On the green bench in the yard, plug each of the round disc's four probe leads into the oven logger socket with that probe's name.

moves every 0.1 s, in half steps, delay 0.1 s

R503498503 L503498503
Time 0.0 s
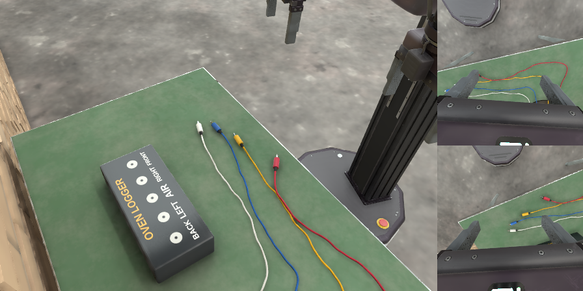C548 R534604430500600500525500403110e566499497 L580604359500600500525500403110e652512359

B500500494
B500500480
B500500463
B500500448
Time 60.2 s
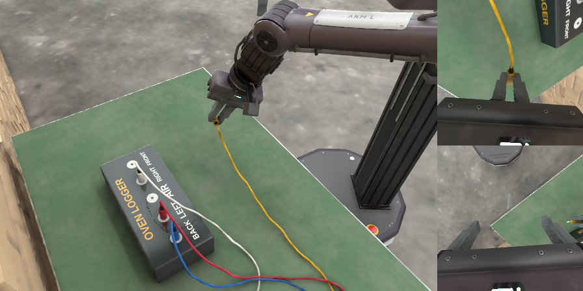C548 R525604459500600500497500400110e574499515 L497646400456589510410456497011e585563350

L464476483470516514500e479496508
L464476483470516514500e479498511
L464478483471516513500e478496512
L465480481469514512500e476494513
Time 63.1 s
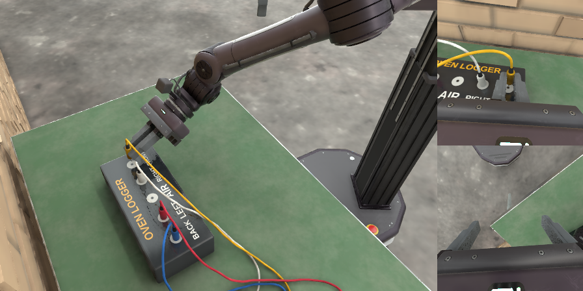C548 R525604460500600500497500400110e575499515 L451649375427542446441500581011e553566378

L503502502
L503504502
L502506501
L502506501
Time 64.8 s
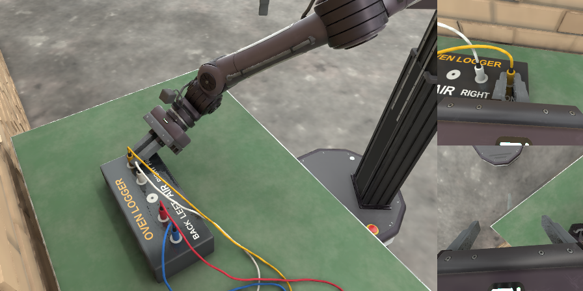C548 R526604460500600500497500400110e574500514 L451655375426540446441500581011e552572381

L514554504
L510532504505502489500
L503508502503500495500
L503498502502500497500
L503494502
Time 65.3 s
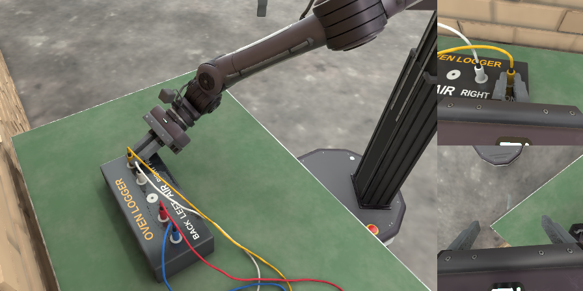C548 R525605460500600500497500400110e574500514 L451655375427541446441500580011e552571381

L503492502
hold
hold
hold
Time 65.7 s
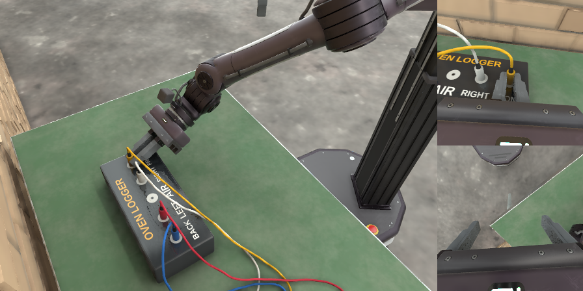C548 R525604460500600500497500400110e575500515 L451655375427542446441500581011e552570379

L503496502
L503500502499500502520
hold
hold
hold
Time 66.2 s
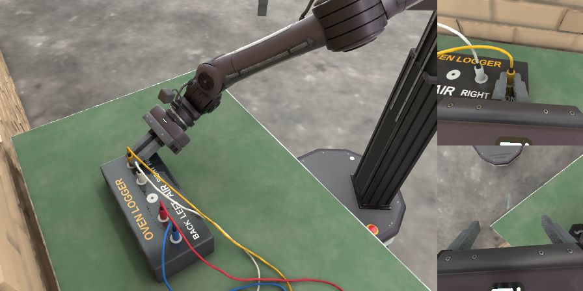C548 R526604460500600500497500400110e575499515 L451655375427541446441500581011e552570380

hold
hold
L505498503
L510494506
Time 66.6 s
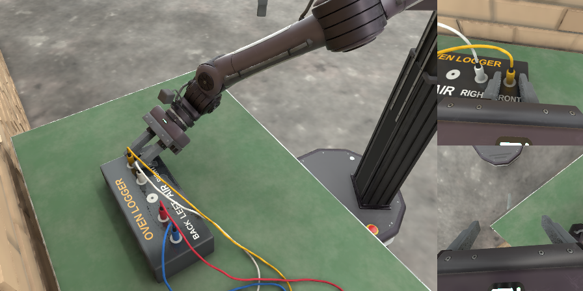C548 R525604460500600500497500400110e575499515 L451655375427541446441500581031e552570380

L514488511
L526480518
L537470527
L548454532
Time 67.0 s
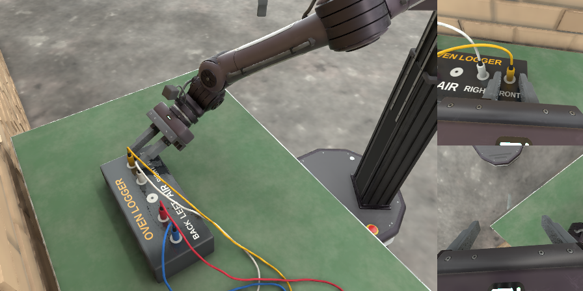C548 R525604460500600500497500400110e575499515 L454653377427542446441500581031e553568378

L556444534e519476469
L561436530e524478465
L564434523e530486462
L566434507
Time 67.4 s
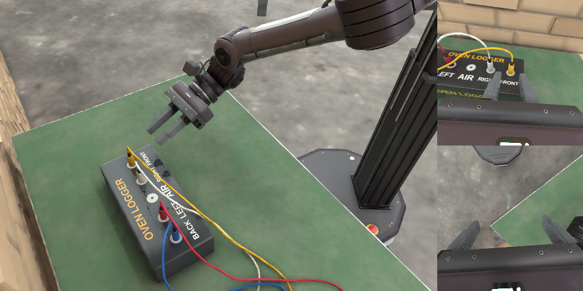C548 R525604460500600500497500400110e575499515 L466642384426542446441500581031e558563370

L564440492500498500535
L556458478
L546474472
L529486476
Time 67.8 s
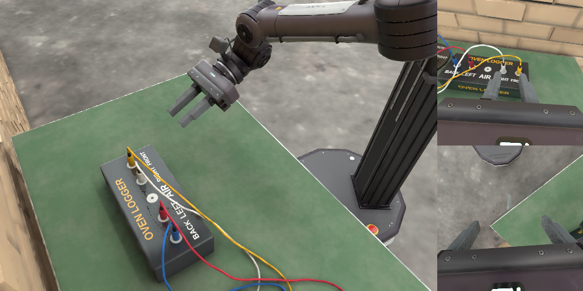C548 R525604460500600500497500400110e575499515 L479630383427542446441500581031e568561360

L517496484
L509498494
hold
hold
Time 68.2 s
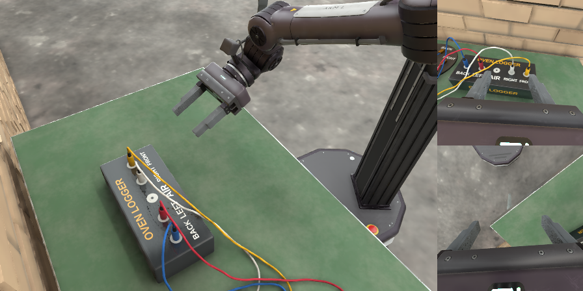C548 R525604459500600500497500400110e575500515 L483628378427542446441500580066e573559356

hold
hold
hold
hold
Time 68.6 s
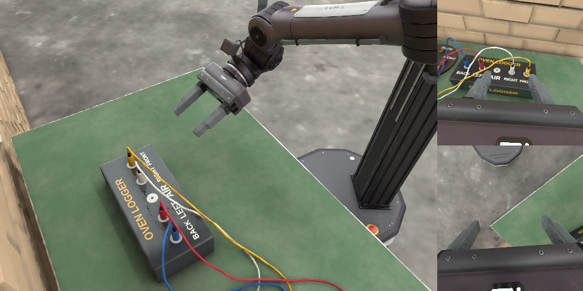C548 R525604460500600500497500400110e575500515 L483628378427542446440500580066e573559356

hold
hold
hold
hold
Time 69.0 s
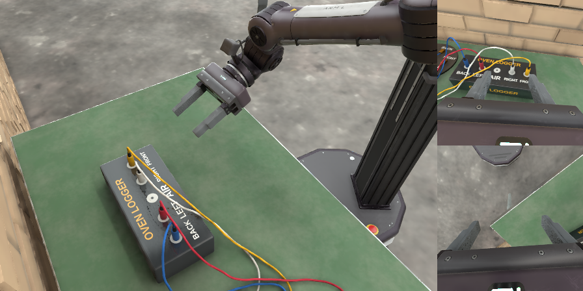C548 R525604460500600500497500400110e575500515 L483628378427542446440500580066e573559356

done
